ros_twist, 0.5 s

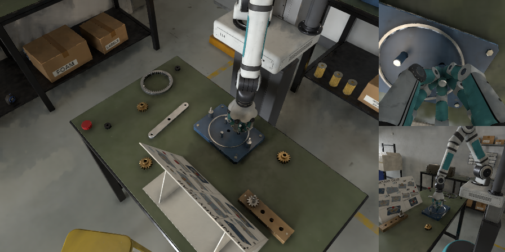R 334 220 923, 1 0 -100, 58 81 1, 6, tips 0 -11 146, 11 -3 146, 7 9 147, -6 8 146, -10 -3 147. Base. Camera 901 598 1839, -38 -45 -81, -74 67 -3

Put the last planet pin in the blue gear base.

twist: {linear: {x: 0.001, y: -0.001, z: -0.021}, angular: {x: -0.01, y: 0.02, z: 0.00}}
gripper: {position: 0.000}
thumb: {thumb_x: 0.000, thumb_y: 0.000, thumb_z: 0.000}
index: {index_x: 0.000, index_y: 0.000, index_z: 0.000}
middle: {middle_x: 0.000, middle_y: 0.000, middle_z: 0.000}
ring: {ring_x: 0.000, ring_y: 0.000, ring_z: 0.000}
little: {little_x: 0.002, little_y: -0.001, little_z: -0.002}
cmd_vel: {linear: {x: 0.000, y: 0.000}, angular: {z: 0.000}}
